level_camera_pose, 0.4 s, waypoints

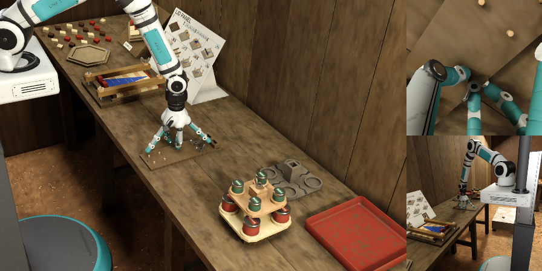R -51 1003 1432, 0 100 0, -33 0 95, 27, tips 0 -22 146, 111 -36 131, 13 17 147, -12 17 146, -113 -37 129. Base. Camera 1827, 3 56 83, 100 -5 0
R487751608500600500467500595027t500500500i500500500m500500500r500500500l500500500 B500500500

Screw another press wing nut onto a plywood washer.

R487751608500600500467500595014t500507500i501499499m496494500r504495500l500500501
